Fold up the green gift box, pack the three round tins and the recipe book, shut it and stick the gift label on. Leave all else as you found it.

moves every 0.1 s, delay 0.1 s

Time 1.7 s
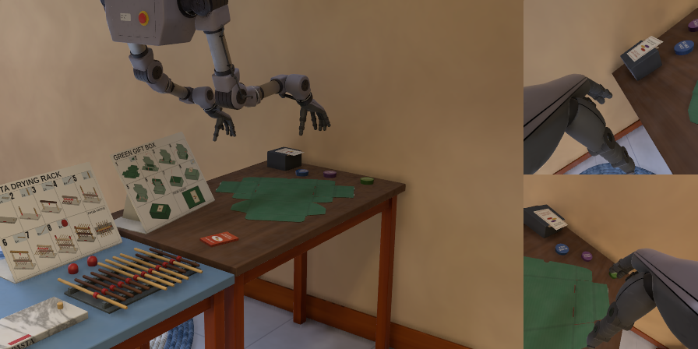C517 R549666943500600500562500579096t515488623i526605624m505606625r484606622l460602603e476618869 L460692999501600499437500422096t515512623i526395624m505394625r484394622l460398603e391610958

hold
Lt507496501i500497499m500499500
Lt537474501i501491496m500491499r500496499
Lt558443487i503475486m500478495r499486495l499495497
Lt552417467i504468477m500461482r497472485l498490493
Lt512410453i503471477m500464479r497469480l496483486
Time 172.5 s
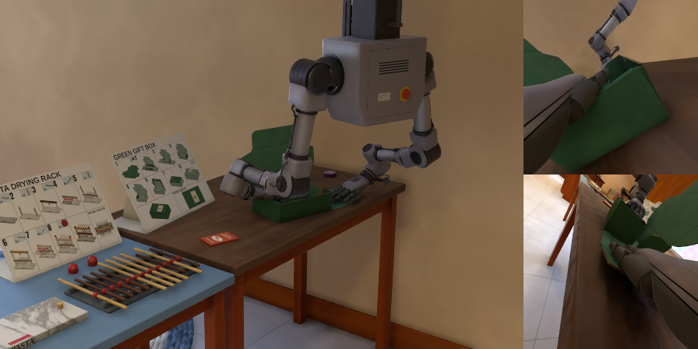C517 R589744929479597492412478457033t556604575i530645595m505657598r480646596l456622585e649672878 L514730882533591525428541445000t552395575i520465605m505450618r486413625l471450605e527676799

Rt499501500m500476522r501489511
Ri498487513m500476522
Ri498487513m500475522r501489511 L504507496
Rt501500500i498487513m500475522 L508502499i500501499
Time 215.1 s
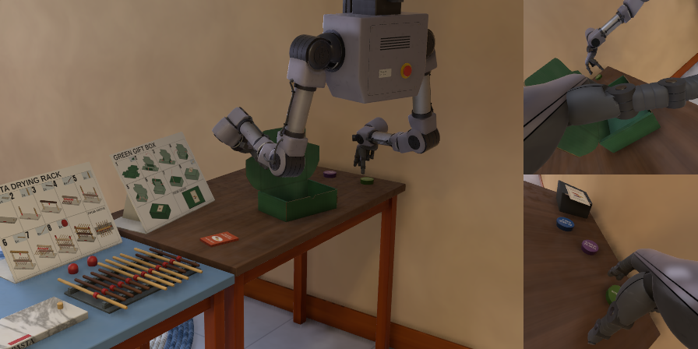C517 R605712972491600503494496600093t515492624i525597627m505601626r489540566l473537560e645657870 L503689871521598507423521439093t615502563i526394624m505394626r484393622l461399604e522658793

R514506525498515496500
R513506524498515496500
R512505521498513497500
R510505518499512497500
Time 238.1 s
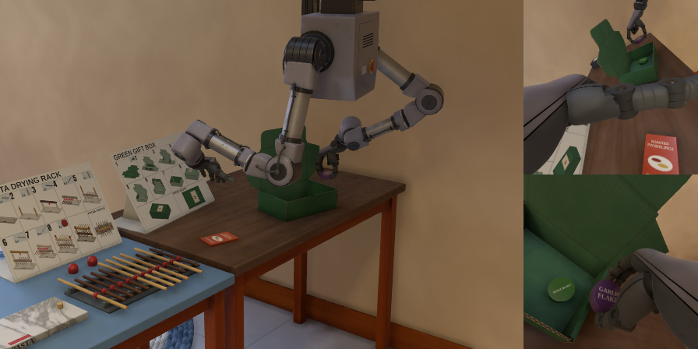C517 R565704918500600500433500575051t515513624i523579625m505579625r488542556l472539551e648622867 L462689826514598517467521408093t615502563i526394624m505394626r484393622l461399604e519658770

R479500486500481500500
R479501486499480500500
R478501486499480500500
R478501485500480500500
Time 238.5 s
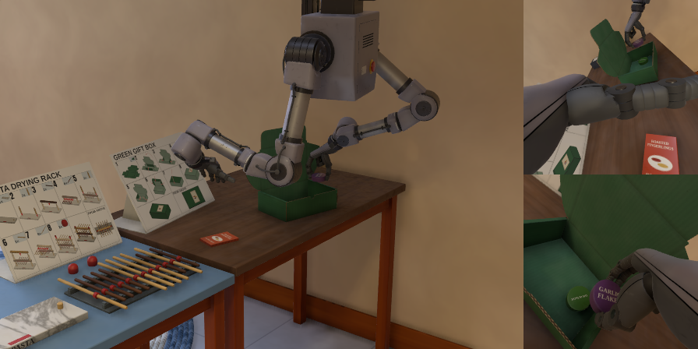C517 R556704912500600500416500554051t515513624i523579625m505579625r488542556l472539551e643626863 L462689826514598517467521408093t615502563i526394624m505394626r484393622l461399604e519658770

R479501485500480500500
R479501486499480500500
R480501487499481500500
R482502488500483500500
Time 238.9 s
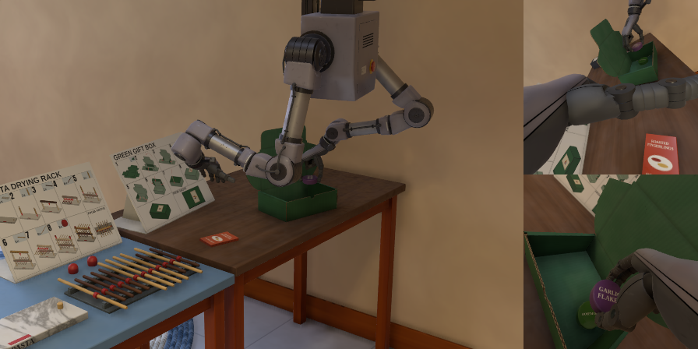C517 R547705906500600500404500528051t515513624i523579625m505579625r488542556l472539551e637632860 L462689826514598517467520408093t615502563i526394624m505394626r484393622l461399604e519658770

R483503489500484500500
R485503490499486500500
R488503492499489500500
R491504494499491500500
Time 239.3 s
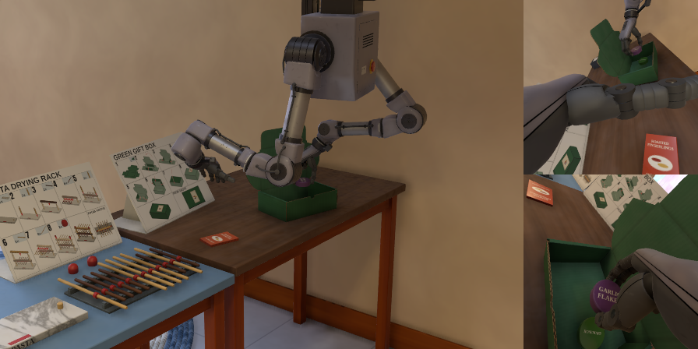C517 R540706902500600500400500507051t515513624i523579625m505579625r488542556l472539551e631637861 L462689826514598517467521408093t615502563i526394624m505394626r484393622l461399604e519658770

R495507496500494500500
R497511499500497500500
R499525499
R499539500
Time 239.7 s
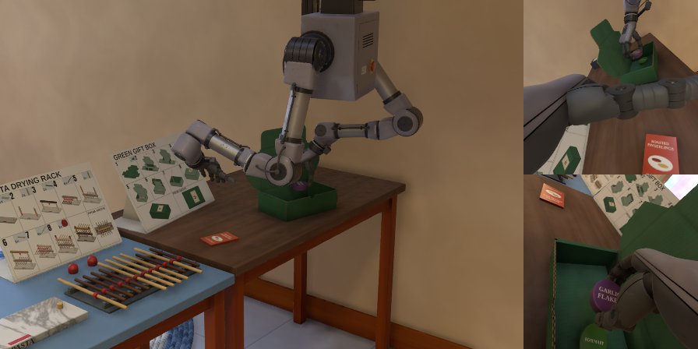C517 R538710900500600500400500500051t515513624i523579625m505579625r488542556l472539551e628640861 L462689826514598517467521408093t615502563i526394624m505394626r484393622l461399604e519658770

R500543500
R500536500
R501526500
R500519500
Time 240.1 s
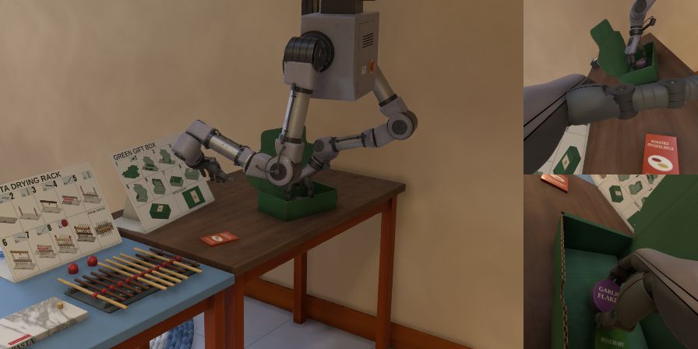C517 R538726900500600500400500500051t515513624i523579625m505579625r488542556l472539551e624643863 L462689826514598517467521408093t615502563i526394624m505394626r484393622l461399604e519658770

R500510500
hold
Rt502518498r500501500l500501500
hold
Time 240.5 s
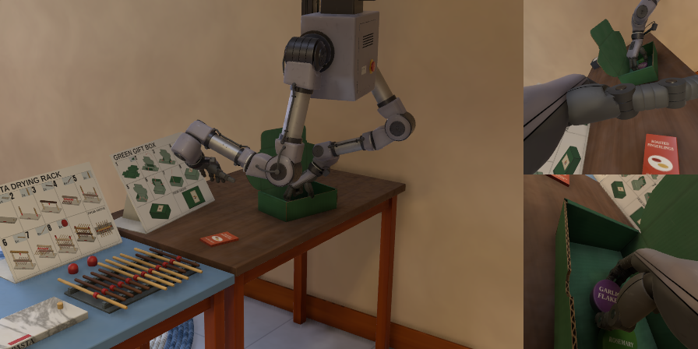C517 R538730900500600500400500500051t515513624i523579625m505579625r488542556l472539551e623645864 L462689826514598517467521408093t615502563i526394624m505394626r484393622l461399604e519658770

Rt502513499i500493499m500494499
Rt500505500i500498500m500498500
Rt499500500i500501500m500501500r500499500l500499500
Rt499500500
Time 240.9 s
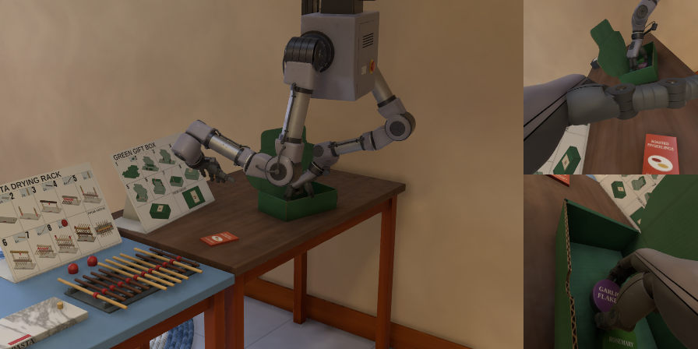C517 R538730900500600500400500500053t515512625i523580625m505579625r488543556l472540551e623645864 L462689826514598517467521408093t615502563i526394624m505394626r484393622l461399604e519658770

Rt500499500i500501500m500501500
Ri500501500m500501500
Rt500497500i500503500m500503500
Rt500494500i501506500m500507500r500499503l500499502
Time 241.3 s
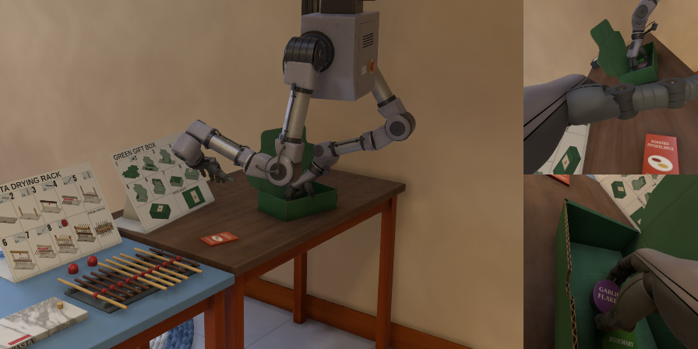C517 R538730900500600500400500500056t515511625i524582625m505581625r488542556l472539551e623645864 L462689826514598517467521408093t615502563i526394624m505394626r484393622l461399604e519658770

Rt500491500i501509500m500509500r500499505l500499504
Rt501490500i501510500m500511500r500499505l500499506
Rt501490500i501511500m500511500r500499506l500499505
Rt500491500i501509500m500511500r500499505l500499504
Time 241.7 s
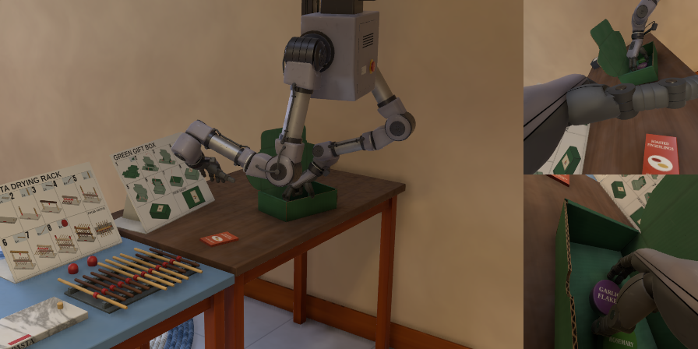C517 R538730900500600500400500500076t515501625i525592625m505592625r489541561l473538556e623645864 L462689826514598517467521408093t615502563i526394624m505394626r484393622l461399604e519658770

Ri501506500m500507500r500500504
hold
Ri500501500r500500501l500500501
Rr500500501
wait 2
R500498500
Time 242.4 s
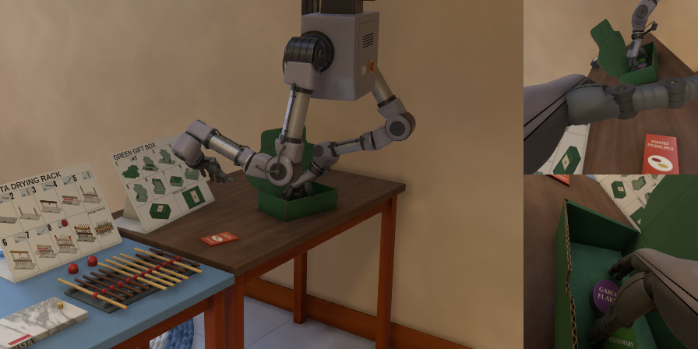C517 R538730900500600500400500500092t515493625i525600625m505600625r489540566l473537559e623645864 L462689826514598517467521408093t615502563i526394624m505394626r484393622l461399604e519658770

R500489500
R500477500
R500461500
R500452500
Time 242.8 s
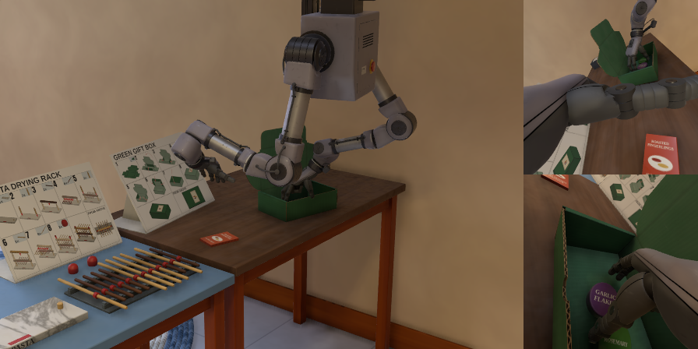C517 R538725900500600500400500500092t515494625i525600625m505600625r489540566l473537559e624643863 L462689826514598517467521408093t615502563i526394624m505394626r484393622l461399604e519658770

R500455500
R501469501500501500500
R503482502500503500500
R506492504500505500500
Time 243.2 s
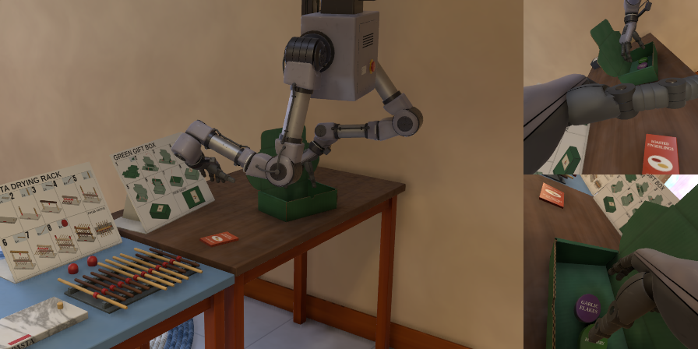C517 R538708900500600500400500501092t515494625i525600625m505600625r489540566l473537559e629640861 L462689826514598517467521408093t615502563i526394624m505394626r484393622l461399604e519658770

R510496506500508500500
R512497509500511500500
R515498510500514500500
R517498511500516500500
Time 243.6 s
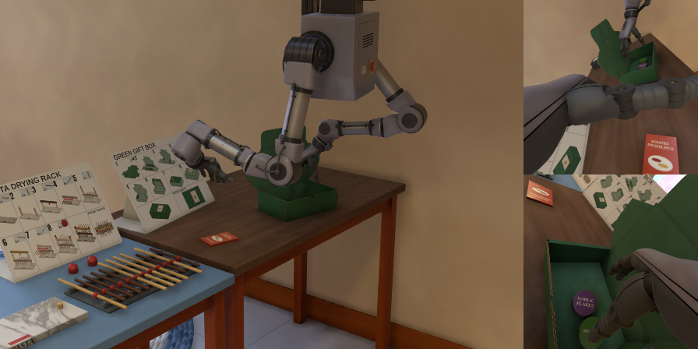C517 R542705903500600500401500512092t515494625i525600625m505600625r489540566l473537559e633637861 L462689826514598517467521408093t615502563i526394624m505394626r484393622l461399604e519658770

R520499512500518500500
R521499514500519500500
R522499514500519500500
R522499514501520500500
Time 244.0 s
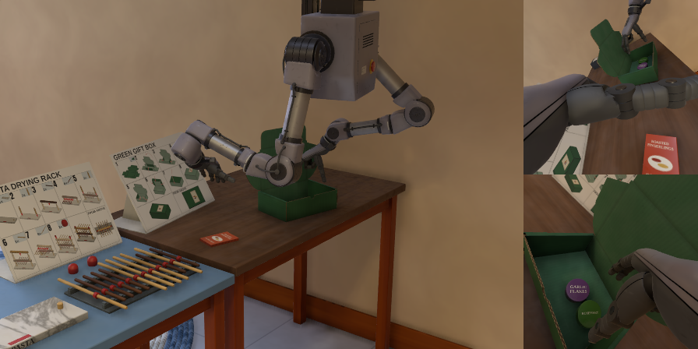C517 R550705908500600499407500536092t515494625i525600625m505600625r489540566l473537559e639631862 L462689826514598517467521408093t615502563i526394624m505394626r484393622l461399604e519658770

R522500515501521499500
R522500515501521499500
R522499515500520500500
R522500514500519500500
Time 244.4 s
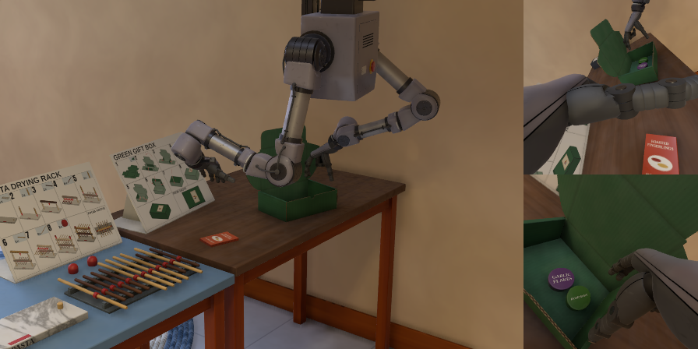C517 R558704914500600500421500561092t515494625i525600625m505600625r489540566l473537559e644625864 L462689826514598517467521408093t615502563i526394624m505394626r484393622l461399604e519658770

R520500513501518499500
R518500512501518499500
R517500511502519498500
R519500510502519497500
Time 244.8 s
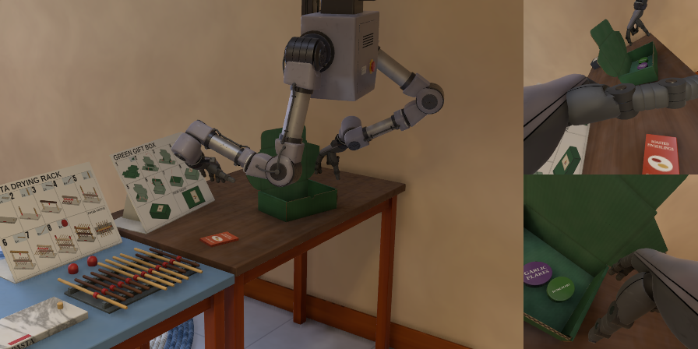C517 R567704919500600500439500579092t515494625i525600625m505600625r489540566l473537559e648621869 L462689826514598517467521408093t615502563i526394624m505394626r484393622l461399604e519658770

R518500509502519496500
R518500511502519495500
R518500513502518494500
R517500515502515494500
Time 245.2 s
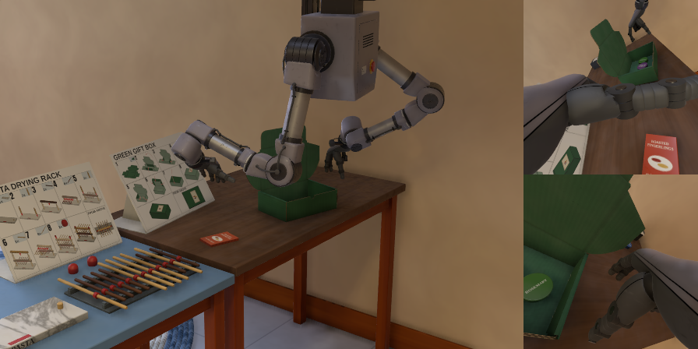C517 R575704924505600502463500593092t515494625i525600625m505600625r489540566l473537559e648621869 L462689826514598517467521408093t615502563i526394624m505394626r484393622l461399604e519658770

R517500521502512495500
R517500529502509495500
R516501540501507495500
R514502549501506495500
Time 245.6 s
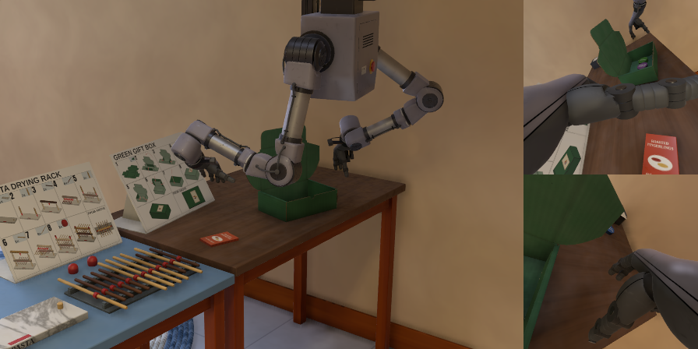C517 R582704932512599502481500598092t515494625i525600625m505600625r489540566l473537559e650621879 L462689826514598517467521408093t615502563i526394624m505394626r484393622l461399604e519658770

R509502555501505496500
R504502556501505497500
R498502553500505498500
R493502549500505500500
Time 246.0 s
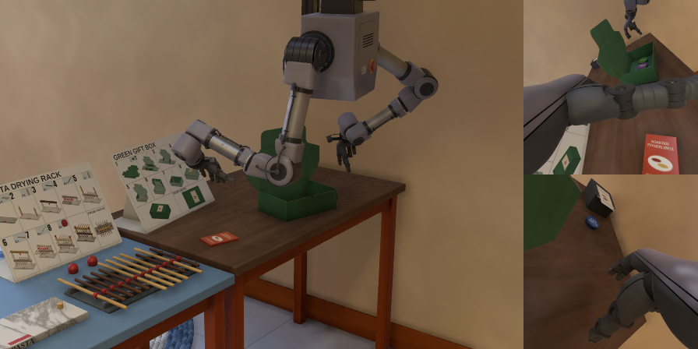C517 R586705954518598502489500599092t515494625i525600625m505600625r489540566l473537559e648614910 L462689826514598517467521408093t615502563i526394624m505394626r484393622l461399604e519658770

R486503547500506503500
R481504548501506506500
R475504549501506508500
R472505549500506509500
